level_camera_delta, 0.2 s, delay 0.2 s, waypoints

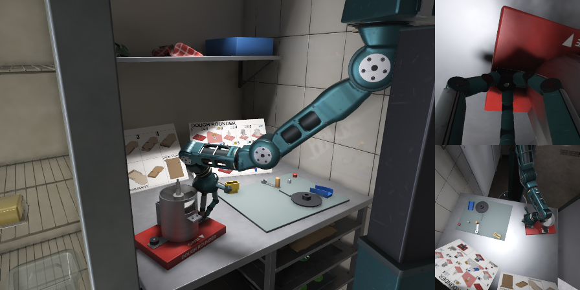R -61 546 948, -13 99 -7, -85 -14 -51, 21, tips 0 -21 152, 16 9 152, -15 9 152. Base. Camera 601, 0 29 96, 100 1 0

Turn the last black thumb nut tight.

R503498501499487499504t500498500i502502501m498502501 B500500500
